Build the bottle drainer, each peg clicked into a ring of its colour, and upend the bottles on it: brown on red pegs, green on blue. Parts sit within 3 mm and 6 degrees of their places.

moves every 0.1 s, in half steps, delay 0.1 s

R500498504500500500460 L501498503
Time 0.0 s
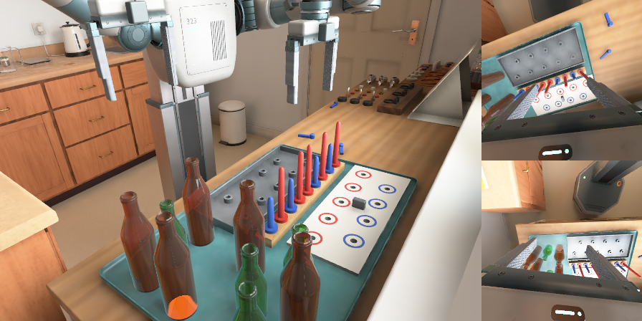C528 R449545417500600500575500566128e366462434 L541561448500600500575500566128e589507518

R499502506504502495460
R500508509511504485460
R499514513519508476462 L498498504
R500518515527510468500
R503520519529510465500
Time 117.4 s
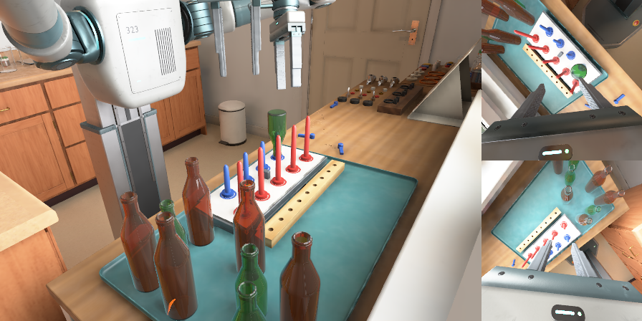C528 R498537409500600501401501490050e428481359 L530558464497593463472534590088e566507568

R479524484500452500500 L513446475460498531500e483534578
R478522486500452500500 L514444473461498529500
R476522485500452500500 L514446473461500529500
R477524483500452500500 L511450474461500529500
R477524483498452499500 L508454473461500529500
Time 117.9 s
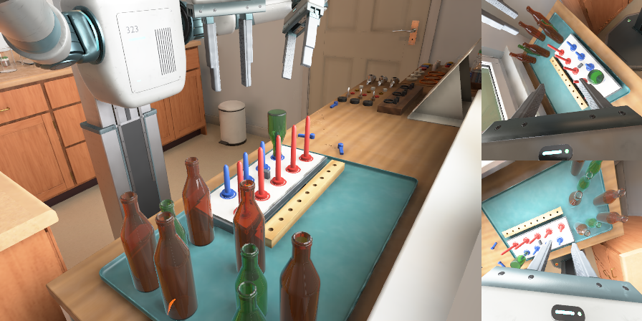C528 R493543405500600501411501455050e425487355 L534547459478576439462551577088e563515583

R479524484500452500500 L502460470461500529500
R477522483500452500500 L498468469459500530500
R477524483500452500500 L493476466459500530500
R477524483500452500500 L487486464460500531500
R476524485500452500500 L482494461461500529500
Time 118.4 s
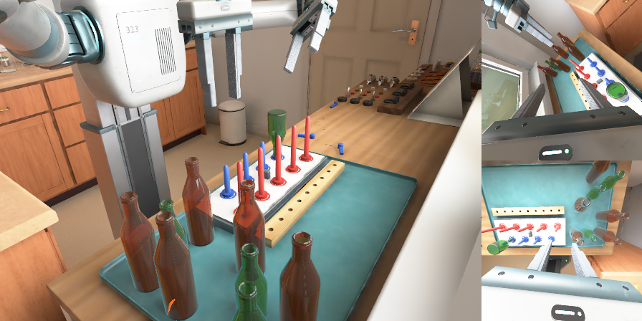C528 R489548402500600501432501426050e421494351 L534539452464548420449562560088e560525589

R479524484500452500500 L480502465467498525500
R479522484500452500500e481522489 L480508471473498521500
R476524485500452500500 L484506482482498512500
R476522485500452500500 L489504491490500507500
R477522483500452500500
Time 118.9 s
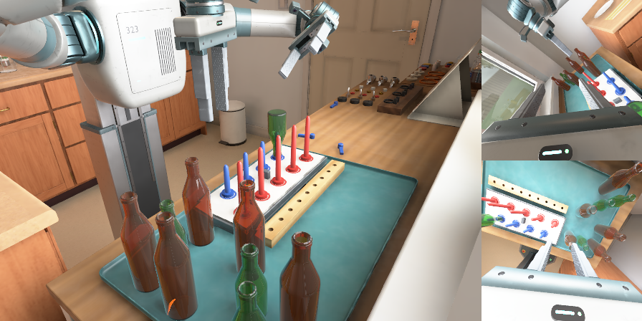C528 R485554398500600501463501407050e416499349 L531540446459525412439564547088e559536589

R479522484500452500500
R479524484500452500500 L496498498
R479524484500452500500
R479524484500452500500
R477522483498452499500
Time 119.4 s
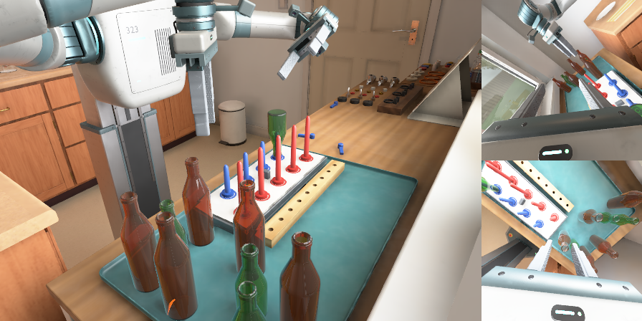C528 R481559395499600501498501400050e411505347 L531540445459524412439564546088e559536589

R476524485500452500500
R478524486500450500500
R479524484500452500500e475518493
R479524484500452500500
R479522484500452500500
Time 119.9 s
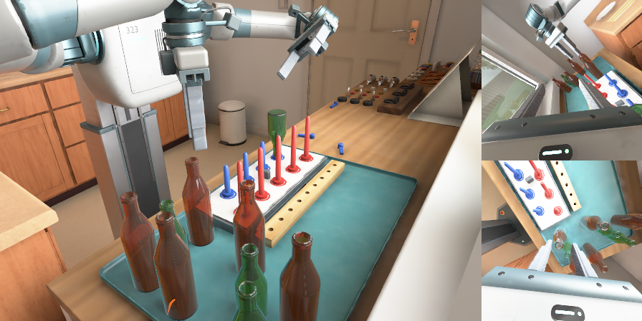C528 R476564391499600500534500406050e406509345 L531540445459524412439564546088e559536589

R478522486500452500500
R478522486500452500500
R476524485500452500500
R477524483501452498500
R479524484501452498500
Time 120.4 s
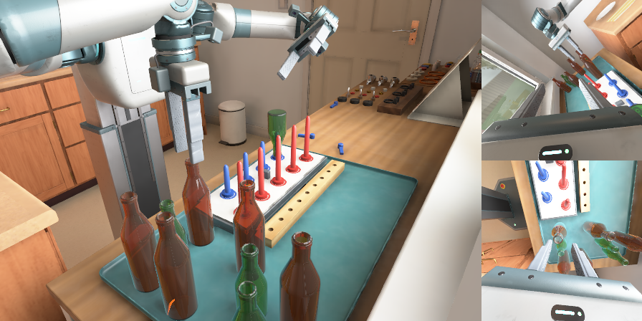C528 R472570388499600500565500424050e400514344 L531540445459524412439564546088e559536589

R479524484500452500500
R479522484500452500500
R478522486500452500500e477514498
R478522486500452500500e470508498
R478524486498450499500e472508499
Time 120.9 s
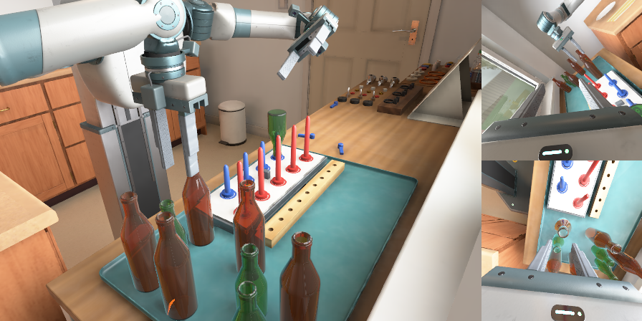C528 R468575384500600501588500452050e393517343 L531540445459524412439564546088e559535589

R479526484498452499500e474516500 Le503500499
R479522484500452500500
R479522484500452500500
R479522484500452500500
R480522487500452500500
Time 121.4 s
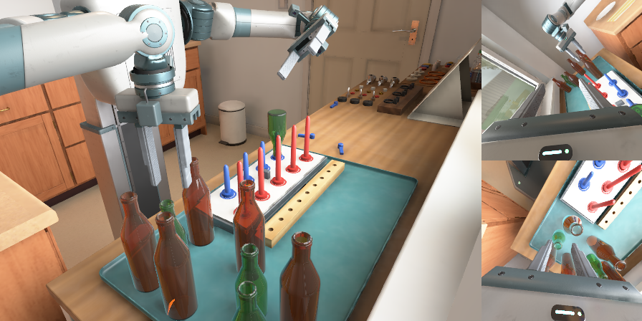C528 R464580381500600500599500487050e387521343 L531540445459524412439564546088e559535589

R481520487500458500500
R484516491500468500500
R489510495500480500500
R495504498500490500500
hold
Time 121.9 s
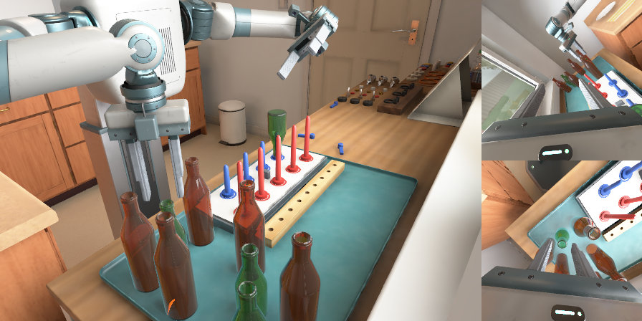C528 R460584378500600500599500513050e383523343 L531540445459524412439564546088e559535589

hold
R497498501
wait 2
R499522502
R501546503
R501564503
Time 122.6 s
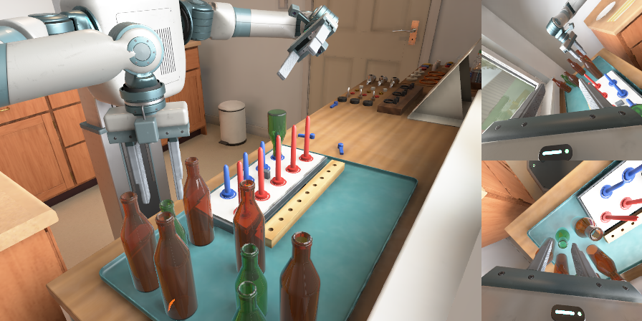C528 R460588378500600500599500513050e383524343 L531540445459524412439564546088e559535589

R502560501
R502542501
R499522502e506502501
Re504496500
R499500502
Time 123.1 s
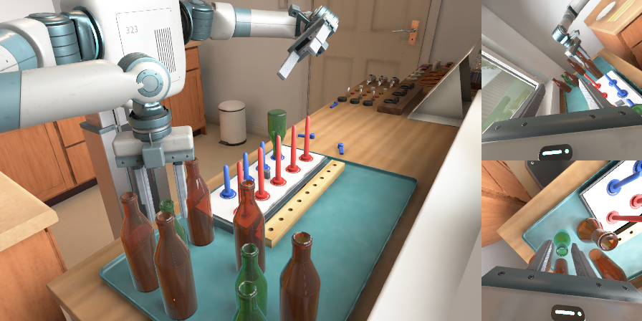C528 R461596378500600500599500513050e383528343 L531540445459524412439564546088e560535589

hold
hold
hold
R497498501500500500460
R499498502500500500460
R499498502500500500460
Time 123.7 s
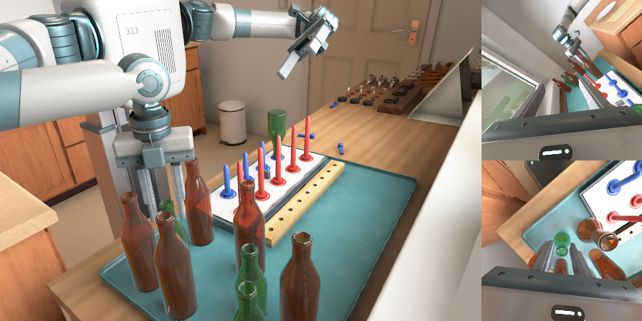C528 R461596378500600500599500513026e383527343 L531540445459524412439564546088e560535589

hold
hold
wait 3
R497470501
R497438501
R498400499
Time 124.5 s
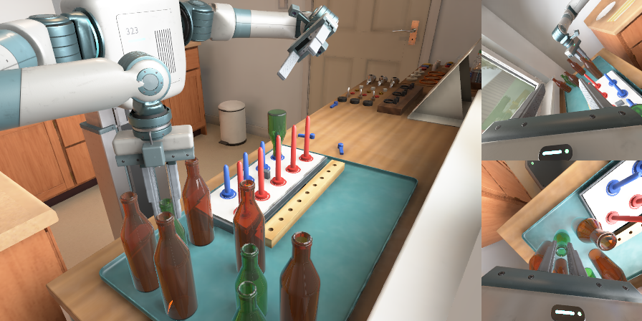C528 R461592378500600500599500513026e383526343 L531540445459524412439564546088e560535589

R499376502
R499364502
R499360502e513434501
R499360502
R501360503499498497500
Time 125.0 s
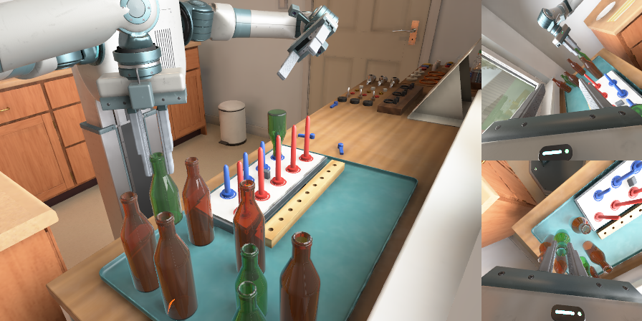C528 R461565378500600500599500513026e385513343 L531540445459524412439564546088e559535589

R511368514504496491500
R523380521510492482500
R536410533517488472500
R546440540519484467500
R551468544521484461500e478514499 L497498503
